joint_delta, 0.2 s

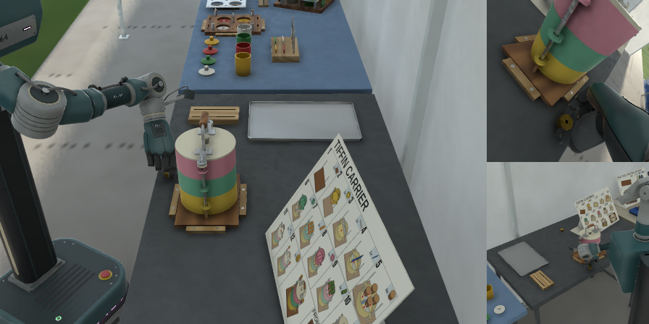R joints 63 1 -100 82 35 -101 129, 488 102 21, 0 0 -100, 75 -66 1, 12, tips 15 27 124, 16 66 125, 6 43 72, -10 41 64, -21 40 58. Torso joints 773. Base. Camera 1269 -787 867, -43 69 -58, 85 52 -1

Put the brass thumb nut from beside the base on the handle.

R520515499535516491501488t500507499i501493499m500500497r500500497l501500498 B500500500
